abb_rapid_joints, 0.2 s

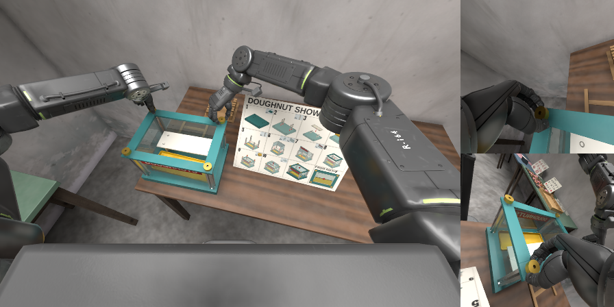R joints 83 10 -95 55 125 -71 -80, 546 33 211, 0 0 -100, -45 89 0, 21, tips 12 20 105, 20 53 106, 5 54 106, -8 34 56, -18 33 50. L joints 89 51 -104 94 50 -69 87, 603 295 210, 0 0 -100, -86 -51 0, 20, tips 12 -21 105, 20 -54 106, 5 -53 107, -8 -34 56, -18 -33 50. Torso joints 793. Base. Head 0 58. Camera 123 1 668, 52 0 -85, 0 -100 0
T_ROB_R: MoveAbsJ [83.5,9.7,-95.4,54.7,125.4,-71.4,-80.3], vmax, fine, tool0;
T_ROB_R: g_MoveTo 20.7;
T_ROB_R: Set_thumb [12.2,20.2,104.9];
T_ROB_R: Set_index [20.2,53.1,106.3];
T_ROB_R: Set_middle [5.3,53.7,105.8];
T_ROB_R: Set_ring [-8.3,34.1,55.6];
T_ROB_R: Set_little [-17.6,32.5,50.2];
T_ROB_L: MoveAbsJ [89.2,50.6,-104.1,94.4,49.7,-69.3,87.2], vmax, fine, tool0;
T_ROB_L: g_MoveTo 20.4;
T_ROB_L: Set_thumb [12.4,-20.7,105.1];
T_ROB_L: Set_index [20.0,-54.0,105.9];
T_ROB_L: Set_middle [4.9,-53.3,106.6];
T_ROB_L: Set_ring [-8.5,-33.7,55.7];
T_ROB_L: Set_little [-18.0,-32.6,49.7];
Set_torso [793.2];
Set_base [0.0,0.0,0.0];
Set_head [0.0,58.3];

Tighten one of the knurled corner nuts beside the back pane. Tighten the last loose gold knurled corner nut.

T_ROB_R: MoveAbsJ [85.7,17.5,-99.1,70.6,119.3,-53.4,-54.8], vmax, fine, tool0;
T_ROB_R: g_MoveTo 6.2;
T_ROB_R: Set_thumb [13.2,25.1,103.9];
T_ROB_R: Set_index [19.2,48.1,105.3];
T_ROB_R: Set_middle [5.3,51.7,104.8];
T_ROB_R: Set_ring [-8.3,34.2,54.9];
T_ROB_R: Set_little [-17.4,32.5,50.3];
T_ROB_L: MoveAbsJ [89.3,56.2,-104.4,95.4,54.4,-53.2,62.9], vmax, fine, tool0;
T_ROB_L: g_MoveTo 4.0;
T_ROB_L: Set_thumb [13.4,-32.7,102.1];
T_ROB_L: Set_index [19.0,-51.0,104.9];
T_ROB_L: Set_middle [4.9,-50.3,104.6];
T_ROB_L: Set_ring [-8.5,-33.7,53.7];
T_ROB_L: Set_little [-17.9,-32.7,49.5];
Set_base [0.1,-0.1,0.0];
